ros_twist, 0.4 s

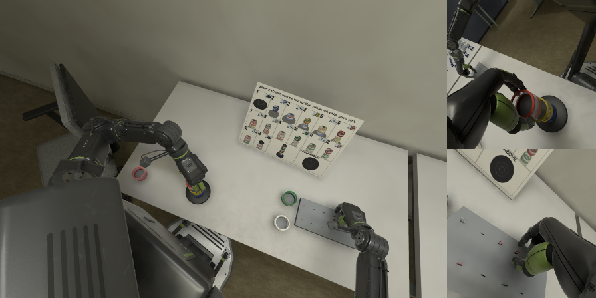R 514 -424 39, 0 1 -100, 97 25 1, 11, tips 15 28 124, 15 66 126, 7 43 74, -10 40 66, -21 39 59. L 266 93 162, 0 1 -100, 24 97 1, 50, tips 15 -10 124, 24 -75 125, 6 -76 125, -10 -43 56, -22 -42 51. Base. Camera 161 -123 877, 35 26 -90, 59 -81 0

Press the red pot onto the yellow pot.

right_twist: {linear: {x: -0.001, y: -0.001, z: -0.005}, angular: {x: 0.00, y: 0.00, z: 0.00}}
right_gripper: {position: 0.003}
right_thumb: {thumb_x: 0.000, thumb_y: 0.006, thumb_z: -0.001}
right_index: {index_x: -0.001, index_y: -0.013, index_z: -0.002}
right_middle: {middle_x: 0.000, middle_y: 0.000, middle_z: 0.000}
right_ring: {ring_x: 0.000, ring_y: 0.000, ring_z: 0.000}
right_little: {little_x: 0.000, little_y: 0.000, little_z: 0.000}
left_twist: {linear: {x: -0.003, y: -0.004, z: -0.076}, angular: {x: 0.00, y: 0.00, z: 0.00}}
left_gripper: {position: 0.035}
left_thumb: {thumb_x: -0.001, thumb_y: 0.014, thumb_z: 0.005}
left_index: {index_x: 0.001, index_y: -0.006, index_z: 0.001}
left_middle: {middle_x: 0.001, middle_y: -0.005, middle_z: 0.001}
left_ring: {ring_x: 0.000, ring_y: 0.000, ring_z: 0.000}
left_little: {little_x: 0.000, little_y: 0.000, little_z: 0.000}
cmd_vel: {linear: {x: 0.000, y: 0.000}, angular: {z: 0.000}}
